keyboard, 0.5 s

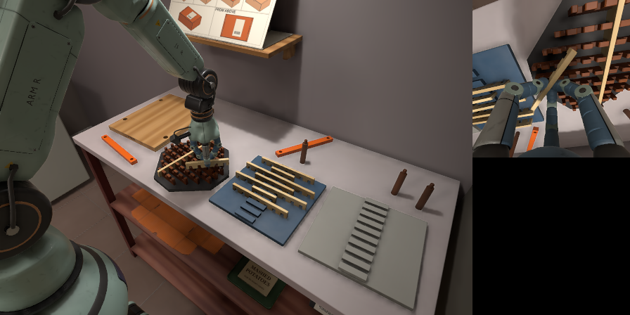R -103 532 650, 0 100 -1, -14 1 99, 4, tips 0 -13 146, 5 6 145, -7 6 144. Camera 1455, -2 63 78, 100 3 0

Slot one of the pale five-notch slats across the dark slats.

> a92 f3 w91 q30 x4
